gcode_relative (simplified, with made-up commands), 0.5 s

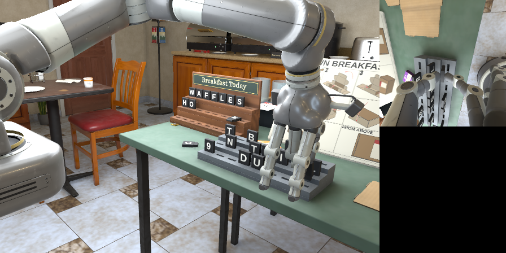R 546 -361 88, 32 -2 -95, -94 5 -32, 7, tips 0 -17 176, 30 111 167, 0 13 177, -30 115 165. Base. Camera -73 -571 340, 72 63 -29, 66 -75 1

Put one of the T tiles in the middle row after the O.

G91 G1 X28.1 Y58.9 Z57.7 A0.0 B-0.1 C-0.1 S0.0
M100 (ring) 0.0 -2.7 1.1
